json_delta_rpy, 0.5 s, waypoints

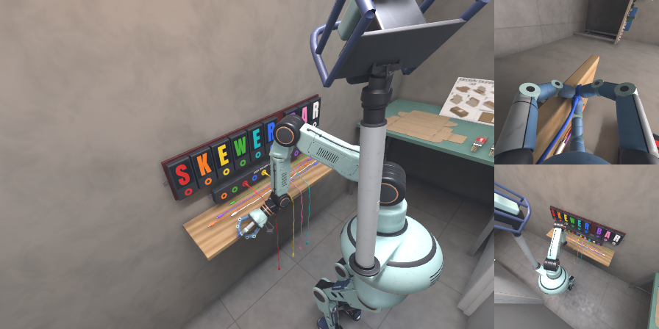R 371 373 806, 17 89 -43, 41 33 85, 9, tips 0 -11 132, 11 6 131, -12 8 132. Base. Camera -244 711 1661, 68 -47 -56, -62 -78 -10

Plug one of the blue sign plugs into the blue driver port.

{"arm": {"position": {"x": -0.8, "y": 0.2, "z": 8.8}, "rotation": {"roll": 0.0, "pitch": -0.1, "yaw": 0.0}, "grip": 0.00, "thumb": {"thumb_x": 0.0, "thumb_y": 1.8, "thumb_z": -1.6}, "index": {"index_x": -2.5, "index_y": -1.3, "index_z": -1.1}, "middle": {"middle_x": 3.8, "middle_y": -2.5, "middle_z": -2.4}}, "base": {"forward": 0.2, "left": 0.0, "turn_left": 0.0}}
